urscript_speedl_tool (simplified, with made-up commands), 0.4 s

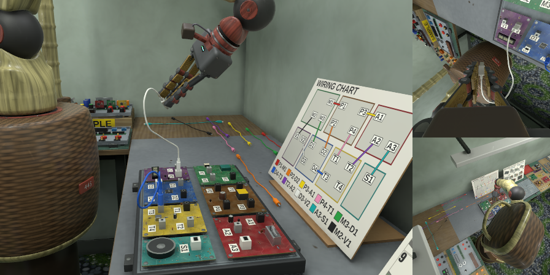R -84 117 806, -64 68 35, 22 61 -76, 13. Base. Camera 1160, 0 26 97, 100 -1 0

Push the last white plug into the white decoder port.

speedl(in_tool([-0.043, 0.122, -0.001, -0.35, -0.67, 0.95]), a=5)
rq_move(255)
set_base([0.000, 0.000, 0.000])
